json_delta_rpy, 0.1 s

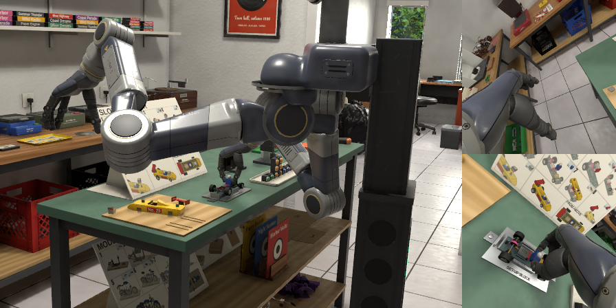R 388 -349 47, 3 0 -100, 99 -13 3, 7, tips 15 32 123, 15 64 125, 6 45 62, -10 43 56, -22 42 51. L 585 176 275, 0 0 -100, -100 0 0, 96, tips 15 12 123, 21 -106 124, 4 -106 125, -13 -107 122, -28 -104 102. Base. Camera -180 1237 499, 33 -92 -21, -94 -34 4

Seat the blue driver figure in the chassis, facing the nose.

{"right": {"position": {"x": 1.2, "y": 1.0, "z": -0.4}, "grip": 0.00}}
